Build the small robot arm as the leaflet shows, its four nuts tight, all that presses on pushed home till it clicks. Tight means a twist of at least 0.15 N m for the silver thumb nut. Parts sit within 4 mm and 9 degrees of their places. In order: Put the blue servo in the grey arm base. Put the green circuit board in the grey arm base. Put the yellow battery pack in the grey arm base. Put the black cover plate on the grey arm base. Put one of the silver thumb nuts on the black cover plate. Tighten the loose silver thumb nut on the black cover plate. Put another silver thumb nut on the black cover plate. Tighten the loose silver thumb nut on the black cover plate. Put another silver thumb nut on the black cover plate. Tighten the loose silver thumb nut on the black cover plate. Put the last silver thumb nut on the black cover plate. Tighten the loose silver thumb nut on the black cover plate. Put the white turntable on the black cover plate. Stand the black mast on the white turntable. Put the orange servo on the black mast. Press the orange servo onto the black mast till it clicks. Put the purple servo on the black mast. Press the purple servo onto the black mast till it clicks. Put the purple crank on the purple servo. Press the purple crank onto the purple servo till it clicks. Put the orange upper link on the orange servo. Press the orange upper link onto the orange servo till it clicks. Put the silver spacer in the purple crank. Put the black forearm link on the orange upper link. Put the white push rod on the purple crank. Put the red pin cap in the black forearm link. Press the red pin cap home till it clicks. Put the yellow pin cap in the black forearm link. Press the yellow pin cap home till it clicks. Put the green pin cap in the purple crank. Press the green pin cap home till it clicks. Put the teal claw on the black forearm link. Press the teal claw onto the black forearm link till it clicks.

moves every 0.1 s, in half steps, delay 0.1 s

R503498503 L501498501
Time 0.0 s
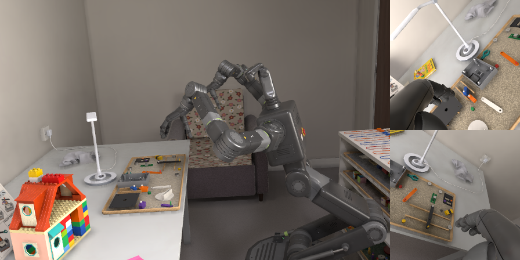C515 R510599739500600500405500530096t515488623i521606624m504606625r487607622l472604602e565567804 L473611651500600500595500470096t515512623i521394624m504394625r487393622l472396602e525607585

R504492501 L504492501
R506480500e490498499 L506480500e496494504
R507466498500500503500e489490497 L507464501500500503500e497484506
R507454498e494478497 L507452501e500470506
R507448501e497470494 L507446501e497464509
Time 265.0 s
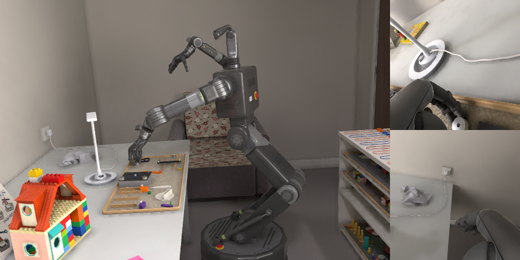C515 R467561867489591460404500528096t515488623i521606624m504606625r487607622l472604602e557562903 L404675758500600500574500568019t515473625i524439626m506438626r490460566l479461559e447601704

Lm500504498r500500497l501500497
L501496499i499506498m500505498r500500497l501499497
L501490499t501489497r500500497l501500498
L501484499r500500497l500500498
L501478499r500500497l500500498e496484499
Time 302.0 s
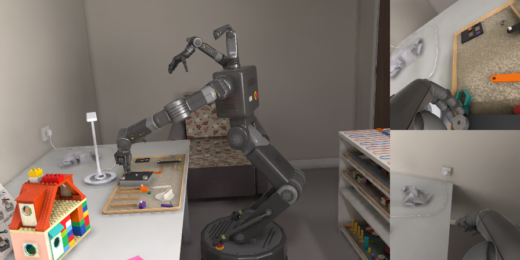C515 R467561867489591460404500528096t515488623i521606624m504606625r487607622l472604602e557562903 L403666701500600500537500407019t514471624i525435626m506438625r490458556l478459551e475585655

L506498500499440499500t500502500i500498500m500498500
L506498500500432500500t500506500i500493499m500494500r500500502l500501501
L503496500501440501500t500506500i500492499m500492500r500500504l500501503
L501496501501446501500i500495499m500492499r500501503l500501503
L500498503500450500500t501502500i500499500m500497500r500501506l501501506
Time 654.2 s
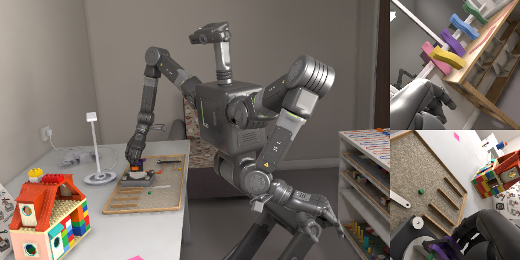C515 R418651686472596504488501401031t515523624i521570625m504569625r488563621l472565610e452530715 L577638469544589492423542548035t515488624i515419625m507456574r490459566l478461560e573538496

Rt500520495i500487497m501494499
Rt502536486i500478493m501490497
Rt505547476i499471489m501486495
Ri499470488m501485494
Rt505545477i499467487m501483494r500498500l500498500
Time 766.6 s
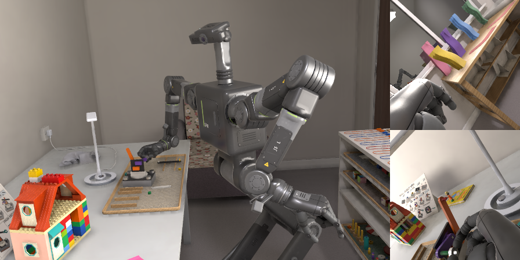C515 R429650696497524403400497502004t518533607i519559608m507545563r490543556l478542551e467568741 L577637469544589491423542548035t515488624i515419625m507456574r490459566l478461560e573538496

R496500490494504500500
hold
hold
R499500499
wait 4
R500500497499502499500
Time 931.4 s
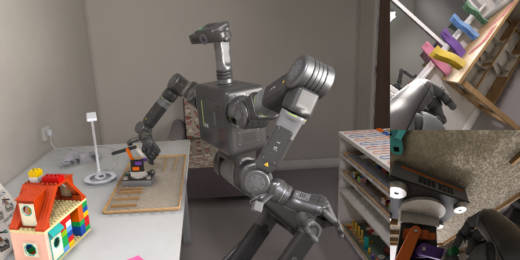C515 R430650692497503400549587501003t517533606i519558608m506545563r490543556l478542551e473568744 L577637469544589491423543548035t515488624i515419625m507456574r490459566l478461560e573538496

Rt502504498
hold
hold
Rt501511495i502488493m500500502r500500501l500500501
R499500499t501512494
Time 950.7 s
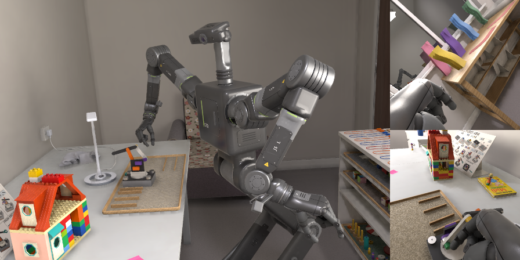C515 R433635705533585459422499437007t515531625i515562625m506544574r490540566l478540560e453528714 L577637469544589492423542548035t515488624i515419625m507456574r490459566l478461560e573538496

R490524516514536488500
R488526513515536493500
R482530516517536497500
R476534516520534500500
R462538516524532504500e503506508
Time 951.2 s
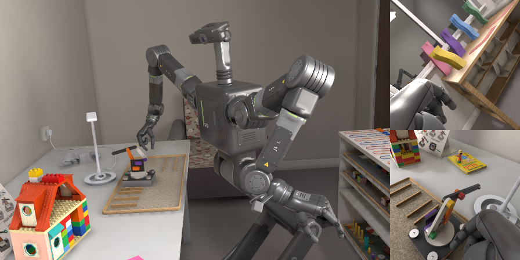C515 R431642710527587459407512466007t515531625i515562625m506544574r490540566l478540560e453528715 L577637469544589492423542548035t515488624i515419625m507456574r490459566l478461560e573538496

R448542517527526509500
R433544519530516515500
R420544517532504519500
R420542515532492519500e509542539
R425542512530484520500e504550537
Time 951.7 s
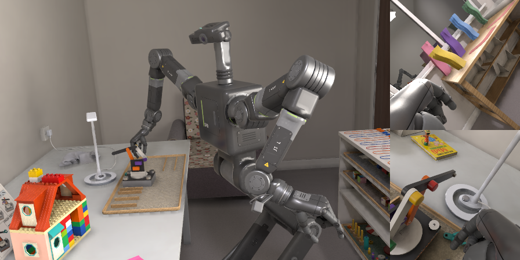C515 R419652714514596474401510486007t515531625i515562625m506544574r490540566l478540560e455532721 L577638469544589492423542548035t515488624i515419625m507456574r490459566l478461560e573538496

R442542508527478518500
R459542505523476516500
R477540503517480511500
R492536500509488505500
R497520500
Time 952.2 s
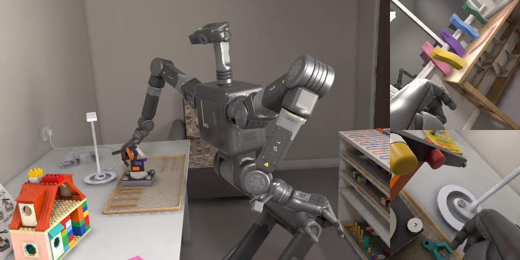C515 R404664718501600498404501471007t515531625i515562625m506544574r490540566l478540560e455545728 L577637469544589492423542548035t515488624i515419625m507456574r490459566l478461560e573538496

R497506500501500501500
hold
hold
hold
R500512497500498500500
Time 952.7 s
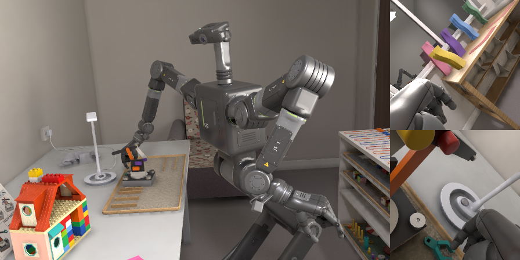C515 R403667718500600500405500469007t515531625i515562625m506544574r490540566l478540560e455548729 L577637469544589491423542548035t515488624i515419625m507456574r490459566l478461560e573538496

R500524497
R500526500500498500500
R499520501
R499516499
R499514499
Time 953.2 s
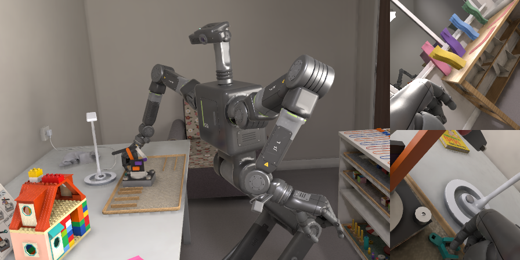C515 R404672718500600500405500468007t515531625i515562625m506544574r490540566l478540560e455552731 L577637469544589491423542548035t515488624i515419625m507456574r490459566l478461560e573538496

R499512499
R497510500
hold
hold
hold
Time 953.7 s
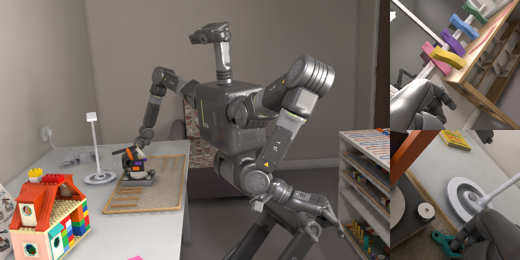C515 R403674718500600500405500468007t515531625i515562625m506544574r490540566l478540560e455556732 L577637469544589491423542548035t515488624i515419625m507456574r490459566l478461560e573538496

Rt500504500i500498500
Rt500506500i501496500
Rt500506500i501495500
Rt500506500i501495500
Rt500504500i500495500
Rt500504498i500497498m500500499
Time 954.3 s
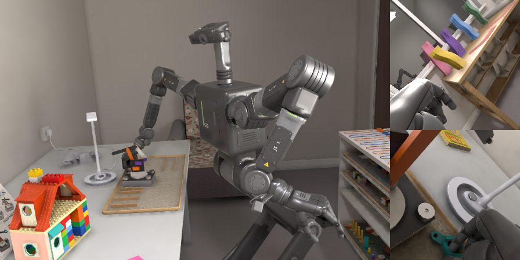C515 R404674718500600500405500468000t515537625i516558626m506544574r490540566l478540560e455555732 L577637469544589491423542548035t515488624i515419625m507456574r490459566l478461560e573538496

Rt501506497i501495497m500500497r500500497l500500498
Rt500508497i501493498l501500497
R499500499i501494499m500500497r500500497
Rt501506499m500500497r500500497l501500498
R501498499m500500497l500500498
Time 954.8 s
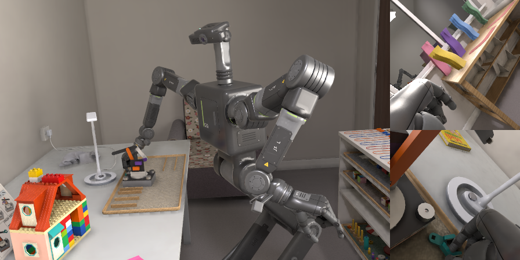C515 R403674718500600500405500468000t515538624i516557626m506544571r490540563l479540557e455556732 L577637469544589492423542548035t515488624i515419625m507456574r490459566l478461560e573538496

R507498504500506500500r500501498
R513498510500512500500
R517500514500514500500
R519498515500514500500
R520500514500516500500
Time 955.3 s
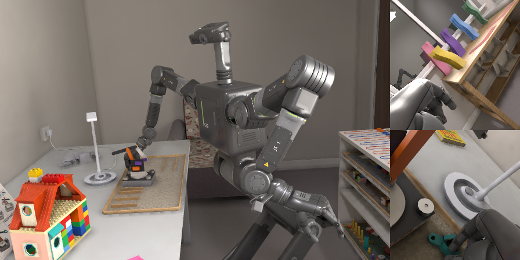C515 R406674720500600500403500474000t515538625i516557626m507544568r490541560l479540555e454554731 L577637469544589491423542548035t515488624i515419625m507456574r490459566l478461560e573538496

R517498514500516500500
R519500512500516500500
R517498514500514500500
R520500514500514500500
R517498514500516500500
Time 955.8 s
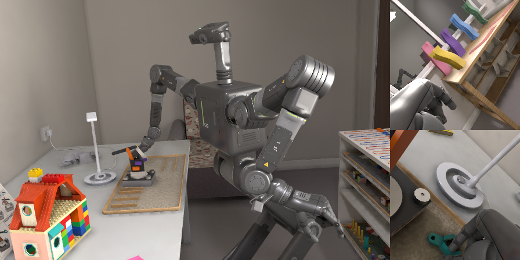C515 R412674724499600500401499489000t515538625i516557626m507544568r490541560l479540555e453552729 L577637469544589491423543548035t515488624i515419625m507456574r490459566l478461560e573538496

R520500514501516499500
R519500512501514499500
R517500514500514500500
R520500514500516500500
R519498512500516500500
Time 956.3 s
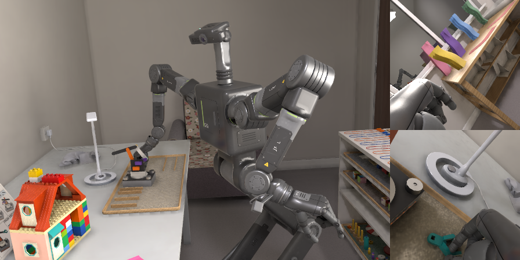C515 R417674727500600500400500501000t515538625i516557626m507544568r490541560l479540555e452551728 L577637469544589492423542548035t515488624i515419625m507456574r490459566l478461560e573538496

R517500514501514499500
R510500507500508500500
hold
R499500499
Rt501505499i500495499
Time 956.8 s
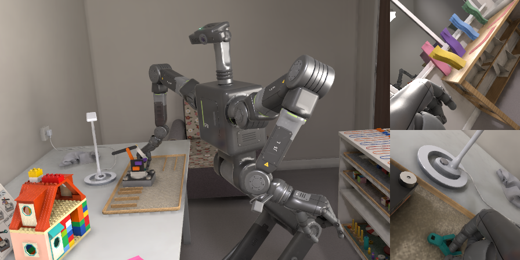C515 R420674729499600500401499510000t515538625i516557626m507544568r490541560l479540555e452550728 L577637469544589492423542548035t515488624i515419625m507456574r490459566l478461560e573538496

Rt500502500i500498500
Rt500499500i500501500
Rt500499500
Rt500498499i500502499
Rt500498500i500503500
Rt500494500i499506500m500500501r500500501l500500501
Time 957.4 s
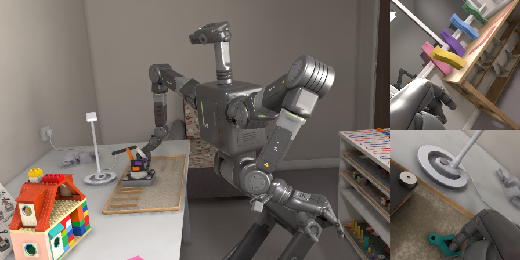C515 R420674729499600500401499510000t515536625i516558626m507544568r490541560l479540555e452550728 L577637469544589492423542548035t515488624i515419625m507456574r490459566l478461560e573538496

Ri499504500m500500502r500500502l500500502
Rt500497500i499501500m500500502r500500503l500499502
Rm500500502l500499502
Rm500500502r500500502l500500502
Rm500500502r500500502
Rm500500502l501500501
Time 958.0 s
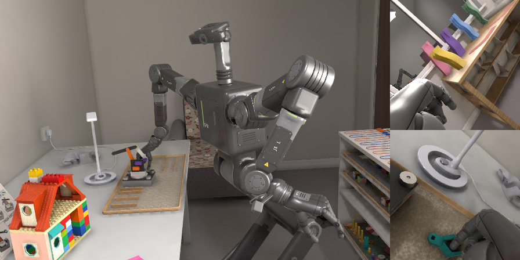C515 R420674729499600500401499510007t515531625i515563626m507544571r490541564l478539558e452550728 L577637469544589492423542548035t515488624i515419625m507456574r490459566l478461560e573538496

Rm500500502r500499502l501500501
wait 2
R500488500
R500476500
R497468500
R499470499
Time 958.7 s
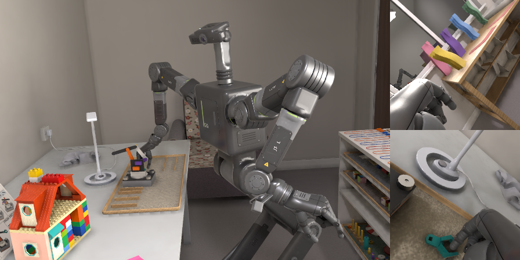C515 R420671730499600500401499510007t515531625i515562626m507544574r490540566l479539560e452548727 L577637469544589491423543548035t515488624i515419625m507456574r490459566l478461560e573538496

R499480499
hold
hold
hold
R499494499
R499490499
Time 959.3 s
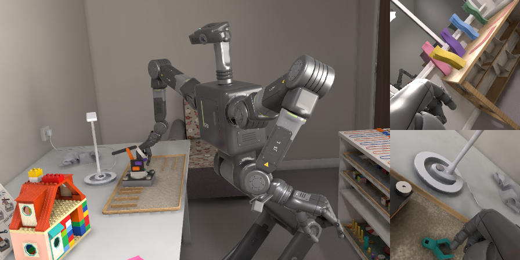C515 R420668729499600500401499510007t515531625i515562626m507544574r490540566l479539560e452544726 L577637469544589492423543548035t515488624i515419625m507456574r490459566l478461560e573538496

hold
hold
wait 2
Rt500495500i499507501
Rt500483502i499521502
Rt500468501i499534500
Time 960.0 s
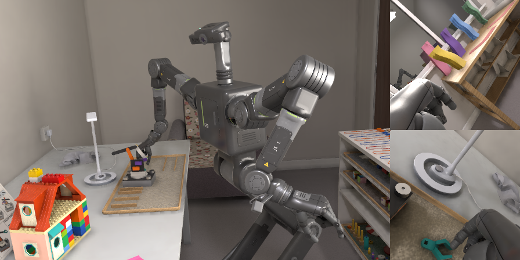C515 R420667729499600500401499510012t514528625i515567626m507544574r490540566l479539560e452543725 L577637469544589492423542548035t515488624i515419625m507456574r490459566l478461560e573538496

Rt501464498i501534497
Rt501474496i501522496
hold
hold
hold
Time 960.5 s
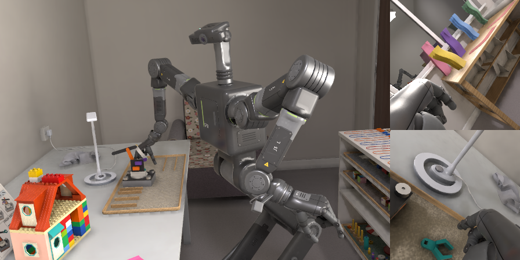C515 R420667729499600500401499510070t515489624i515604624m507544574r490540566l479539560e452543725 L577637469544589492423542548035t515488624i515419625m507456574r490459566l478461560e573538496

R497498500490494504500t500502501i500497501
R499498501480488509500t500508501i500492501
R502500504472482512500t500512501i500488501
R500500503472478515500t500513501i500490500
R499498501474476516500i500494498
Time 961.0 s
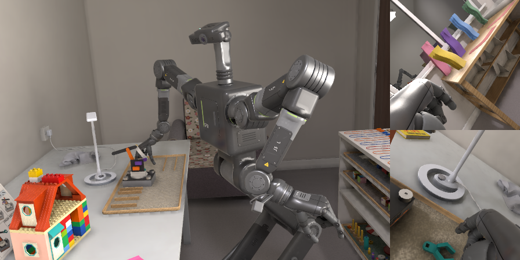C515 R420667729494599488400495503060t515494624i515595627m507544574r490540566l479539560e458546730 L577638469544589492423542548035t515488624i515419625m507456574r490459566l478461560e573538496

R500498500474474516500i500493490
R500498500475474518500t500501497i501489482
R500496500478474520500t500505493i501490485
R500496500479472522500t500510485i501491491
R500496500482472522500t500510484i501490498
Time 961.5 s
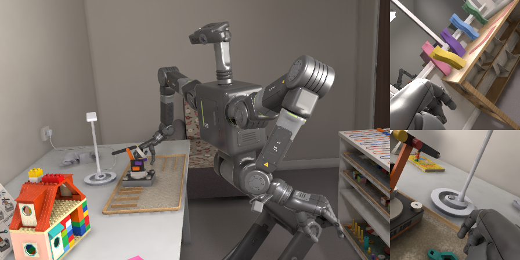C515 R420666729483591463405475482037t516508621i516577609m507544574r490540566l479539560e462555736 L577637469544589492423542548035t515488624i515419625m507456574r490459566l478461560e573538496

R500496497485472522500t501510489i501495500
R497494497486470523500t501510495i501495500
R497492497488470524500t501508499i500499500
R497494497491470524500t500504498i501492497m500500499r500500499l500500499
R497494494495470526500t500497500i500499500m500500501r499500500l499500500
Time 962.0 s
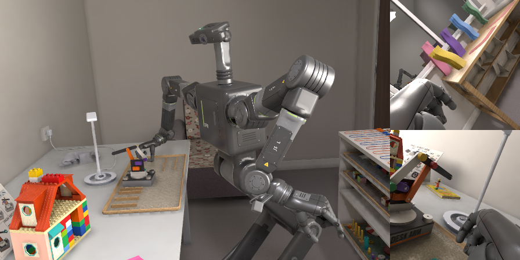C515 R420664728478582447419454463018t517523607i517568608m507544574r490540566l479539560e465567740 L577637469544589492423542548035t515488624i515419625m507456574r490459566l478461560e573538496

R497494494498468526500t500502500l500500501
R497492494499468524500t500506499i500496499m499500500r500500499l501500500
R494492494501468523500t501515495i502487494m500500497r500500497l501500497
R496494493503470523500t501500500i500501500m500499500r500501500l501500500
R494494492505470524500t500496502i499507503m500500501r500500501l500500501
